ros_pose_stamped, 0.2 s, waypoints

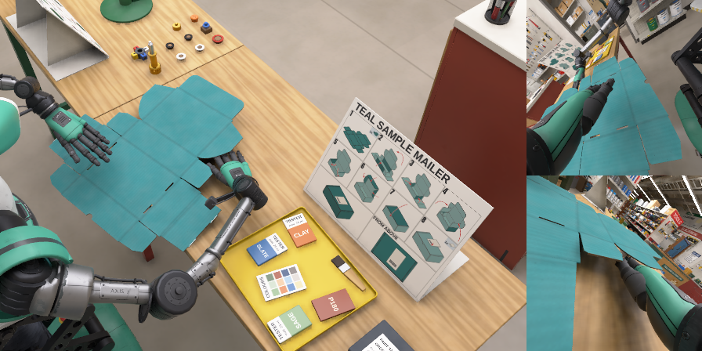R 634 -77 785, 8 30 -95, 27 91 31, 28, tips 55 104 74, 26 143 98, 5 150 106, -18 145 97, -39 121 88. L 334 207 868, 5 -14 -99, -35 92 -15, 28, tips 55 -104 74, 26 -141 101, 4 -153 102, -18 -145 98, -39 -121 87. Base. Camera 126 -884 2048, 38 48 -79, 79 -61 0
right_pose: {position: {x: 0.6336, y: -0.0767, z: 0.7847}, orientation: {x: 0.142, y: 0.977, z: 0.157, w: 0.020}}
right_gripper: {position: 0.0276}
right_thumb: {thumb_x: 0.0551, thumb_y: 0.1041, thumb_z: 0.0742}
right_index: {index_x: 0.0264, index_y: 0.1428, index_z: 0.0976}
right_middle: {middle_x: 0.0046, middle_y: 0.1504, middle_z: 0.1059}
right_ring: {ring_x: -0.0178, ring_y: 0.1450, ring_z: 0.0972}
right_little: {little_x: -0.0392, little_y: 0.1207, little_z: 0.0881}
left_pose: {position: {x: 0.3340, y: 0.2074, z: 0.8680}, orientation: {x: -0.180, y: 0.981, z: -0.072, w: 0.014}}
left_gripper: {position: 0.0278}
left_thumb: {thumb_x: 0.0551, thumb_y: -0.1042, thumb_z: 0.0744}
left_index: {index_x: 0.0262, index_y: -0.1407, index_z: 0.1006}
left_middle: {middle_x: 0.0043, middle_y: -0.1533, middle_z: 0.1020}
left_ring: {ring_x: -0.0178, ring_y: -0.1448, ring_z: 0.0979}
left_little: {little_x: -0.0393, little_y: -0.1214, little_z: 0.0873}
base: {forward: 0.0000, left: 0.0000, turn_left: 0.000}

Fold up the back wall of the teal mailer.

right_pose: {position: {x: 0.6338, y: -0.0773, z: 0.7843}, orientation: {x: 0.143, y: 0.977, z: 0.157, w: 0.020}}
right_gripper: {position: 0.0279}
right_thumb: {thumb_x: 0.0554, thumb_y: 0.1039, thumb_z: 0.0743}
right_index: {index_x: 0.0273, index_y: 0.1432, index_z: 0.0964}
right_middle: {middle_x: 0.0037, middle_y: 0.1508, middle_z: 0.1055}
right_ring: {ring_x: -0.0181, ring_y: 0.1450, ring_z: 0.0970}
right_little: {little_x: -0.0396, little_y: 0.1229, little_z: 0.0849}
left_pose: {position: {x: 0.3343, y: 0.2077, z: 0.8670}, orientation: {x: -0.180, y: 0.981, z: -0.070, w: 0.012}}
left_gripper: {position: 0.0279}
left_thumb: {thumb_x: 0.0551, thumb_y: -0.1044, thumb_z: 0.0746}
left_index: {index_x: 0.0266, index_y: -0.1424, index_z: 0.0969}
left_middle: {middle_x: 0.0047, middle_y: -0.1530, middle_z: 0.1016}
left_ring: {ring_x: -0.0179, ring_y: -0.1441, ring_z: 0.0985}
left_little: {little_x: -0.0395, little_y: -0.1234, little_z: 0.0843}
